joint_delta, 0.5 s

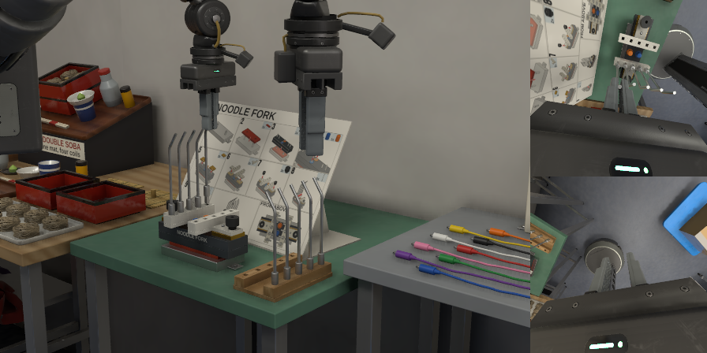R joints 137 53 -130 117 -78 23 -23, 440 -401 351, -1 0 -100, -17 -99 0, 28. L joints 119 28 -124 116 -62 15 -68, 481 223 268, 0 0 -100, -88 -48 0, 4. Torso joints 832. Base. Camera 65 -1295 549, 32 92 -24, 94 -33 0

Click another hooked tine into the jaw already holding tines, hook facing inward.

L484498497498505484500496 B500500500
